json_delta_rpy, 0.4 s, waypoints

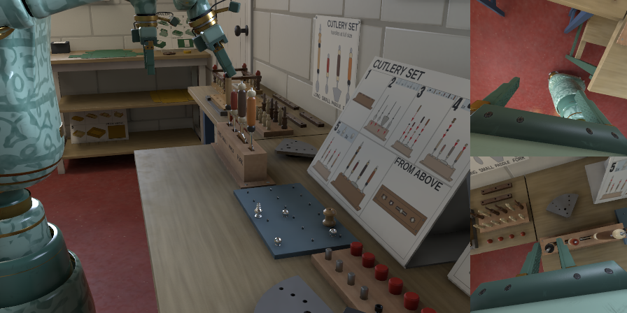R 570 45 214, 45 -1 -89, 0 -100 1, 31. L 387 317 190, 0 0 -100, 0 -100 0, 110. Base. Camera 295 -1134 402, 22 92 -33, 97 -24 -1

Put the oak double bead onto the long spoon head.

{"right": {"position": {"x": -3.4, "y": -0.7, "z": -0.1}}, "left": {"position": {"x": 0.0, "y": -0.2, "z": 0.1}}, "base": {"forward": 0.0, "left": 0.1, "turn_left": 0.0}}
